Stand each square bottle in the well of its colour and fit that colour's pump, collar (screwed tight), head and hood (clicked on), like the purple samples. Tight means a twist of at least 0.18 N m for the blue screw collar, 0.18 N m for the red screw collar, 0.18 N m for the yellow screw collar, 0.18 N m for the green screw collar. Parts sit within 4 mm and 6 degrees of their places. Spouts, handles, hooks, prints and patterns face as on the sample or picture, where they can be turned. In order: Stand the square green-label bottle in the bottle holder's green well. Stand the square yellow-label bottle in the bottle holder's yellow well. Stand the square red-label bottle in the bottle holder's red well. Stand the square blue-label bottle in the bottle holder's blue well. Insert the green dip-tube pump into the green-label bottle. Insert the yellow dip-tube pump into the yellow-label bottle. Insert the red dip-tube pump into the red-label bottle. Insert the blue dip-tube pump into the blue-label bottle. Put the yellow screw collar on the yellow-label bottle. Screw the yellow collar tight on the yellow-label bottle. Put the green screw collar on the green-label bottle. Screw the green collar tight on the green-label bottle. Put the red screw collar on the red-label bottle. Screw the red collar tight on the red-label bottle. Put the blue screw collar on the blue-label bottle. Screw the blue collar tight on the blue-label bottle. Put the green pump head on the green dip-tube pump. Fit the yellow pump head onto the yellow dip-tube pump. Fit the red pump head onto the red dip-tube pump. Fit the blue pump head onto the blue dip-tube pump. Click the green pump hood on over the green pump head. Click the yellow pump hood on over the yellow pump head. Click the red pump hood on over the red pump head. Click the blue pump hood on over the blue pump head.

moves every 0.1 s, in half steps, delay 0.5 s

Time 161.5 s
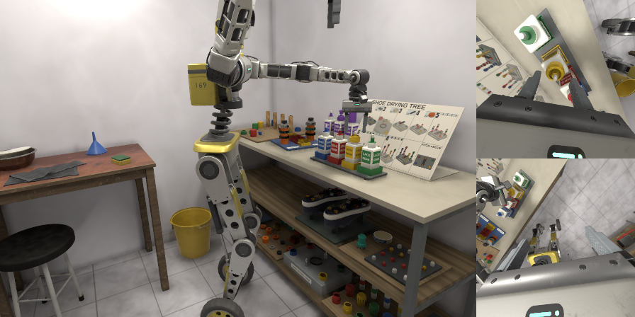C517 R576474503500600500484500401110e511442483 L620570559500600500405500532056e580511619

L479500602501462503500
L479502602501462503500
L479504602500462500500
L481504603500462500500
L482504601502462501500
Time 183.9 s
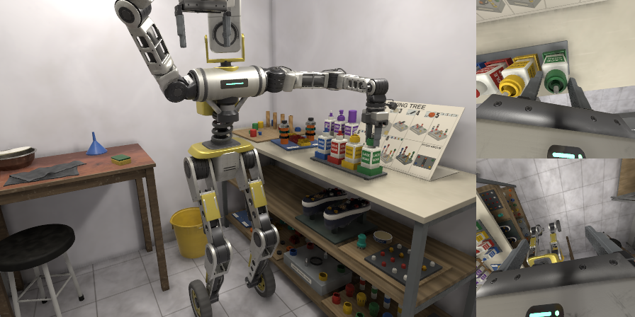C517 R481488459500600500411500454110e425455499 L630580539500600500520500402050e612521609

L500500500500456500500
L500500500500480500500
hold
hold
L500500500500502500486
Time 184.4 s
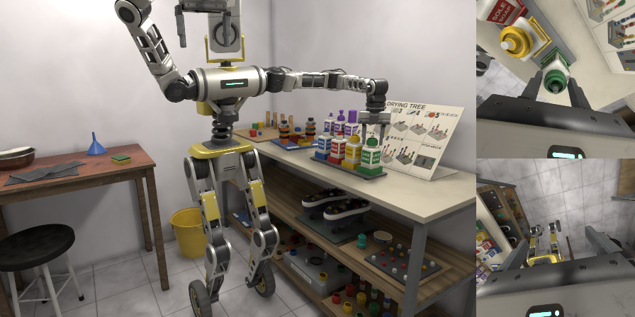C517 R481488459500600500411500454110e426455499 L630580539500600500594500466050e612521609

hold
hold
hold
L500500500500500500494
hold
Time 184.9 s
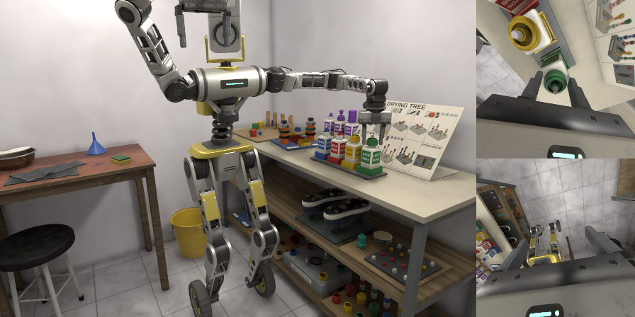C517 R481488459500600500411500454110e426455499 L630580539500600500597500475039e612522609

hold
L500500500500544500500
L500500500500590500500
L500500500500610500500
L500500500500612500500
L500500500500612500500
L500500500500612500500
L499500502500612500500
L499500502502612501500
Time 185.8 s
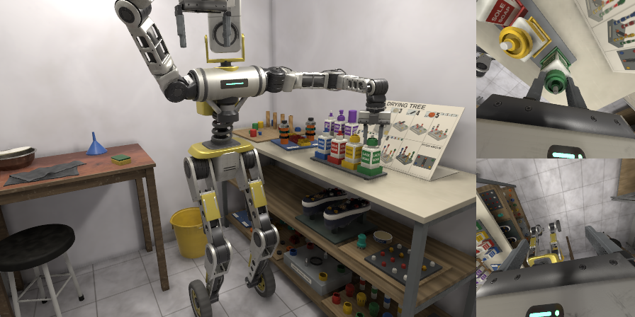C517 R481488459500600500411500454110e426455499 L630580539500600500578500438039e612522609

L499500502502610501500
L500500500502610501500e502496496
L499500502500612500500
L500500500500612500500
L500502500500612500500
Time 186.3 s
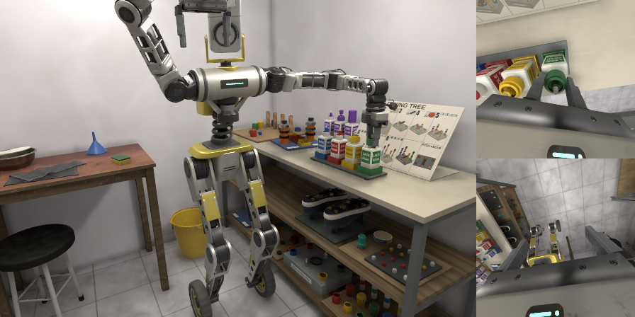C517 R481488459500600500411500454110e426455499 L630580539500600499488499401039e612522609

L500500500500612500500
L500500500500612500500
L500500500500612500500
L500500500500612500500
L502500501501612498500
